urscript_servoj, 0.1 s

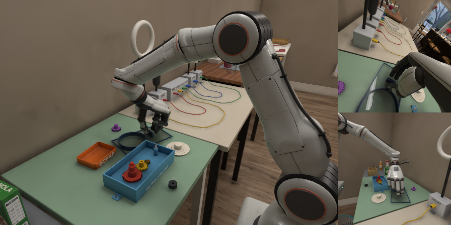R joints 10 29 92 -64 82 99, 619 -239 39, 8 -3 -100, -38 -92 0, 22, tips 21 45 176, 34 88 178, 9 89 178, -14 58 94, -30 55 85. Torso joints 394. Camera 167 475 527, 41 -80 -43, -88 -47 4
servoj([0.1724, 0.4990, 1.6124, -1.1103, 1.4243, 1.7336])
rq_move(215)
set_thumb([0.021, 0.045, 0.176])
set_index([0.034, 0.088, 0.178])
set_middle([0.009, 0.089, 0.178])
set_ring([-0.014, 0.058, 0.094])
set_little([-0.030, 0.055, 0.085])
set_torso([0.394])

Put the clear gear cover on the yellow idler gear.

servoj([0.1742, 0.5089, 1.6105, -1.1094, 1.4138, 1.7419])
set_ring([-0.015, 0.058, 0.093])
